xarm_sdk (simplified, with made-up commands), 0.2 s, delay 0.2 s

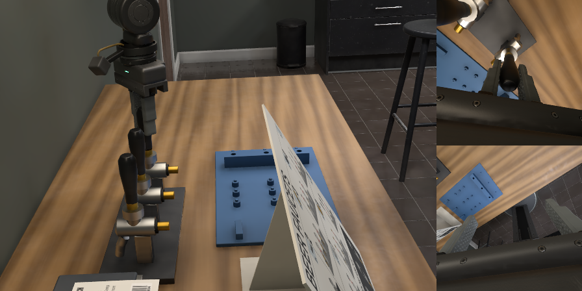R 456 19 511, 0 0 -100, 0 -100 0, 110. L 568 423 166, 0 0 -100, 84 -55 0, 26. Camera 67 1291 552, 35 -85 -40, -93 -36 -5
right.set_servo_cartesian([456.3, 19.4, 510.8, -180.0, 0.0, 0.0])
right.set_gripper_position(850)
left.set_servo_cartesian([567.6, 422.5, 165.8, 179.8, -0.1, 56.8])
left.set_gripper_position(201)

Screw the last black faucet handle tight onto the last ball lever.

right.set_servo_cartesian([456.5, 19.8, 510.9, -180.0, 0.0, 0.0])
left.set_servo_cartesian([567.8, 422.7, 165.5, 179.8, -0.1, 56.6])
left.set_gripper_position(316)
